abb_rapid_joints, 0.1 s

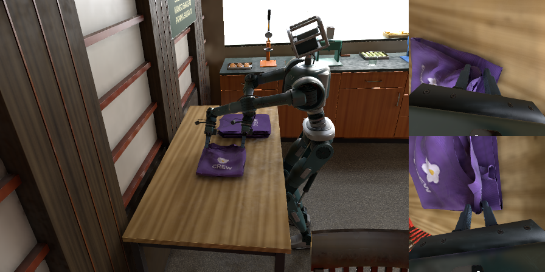R joints 80 0 -109 88 -115 44 -80, 399 171 840, 17 46 -87, 5 -89 -46, 25. L joints 83 5 -117 45 77 -78 47, 618 175 839, 16 46 -87, 4 -89 -46, 31. Torso joints 409. Base. Camera 287 1872 1811, 18 -87 -46, -98 -16 -7
T_ROB_R: MoveAbsJ [80.0,-0.4,-109.3,88.2,-115.3,44.2,-79.8], vmax, fine, tool0;
T_ROB_R: g_MoveTo 25.4;
T_ROB_L: MoveAbsJ [83.1,4.6,-116.9,44.9,77.2,-78.0,47.4], vmax, fine, tool0;
T_ROB_L: g_MoveTo 30.7;
Set_torso [409.1];
Set_base [0.0,0.0,0.0];

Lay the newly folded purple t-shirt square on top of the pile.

T_ROB_R: MoveAbsJ [80.0,-0.4,-109.3,88.2,-115.3,44.2,-79.9], vmax, fine, tool0;
T_ROB_R: g_MoveTo 45.8;
T_ROB_L: g_MoveTo 46.2;
Set_base [0.0,-0.1,0.0];
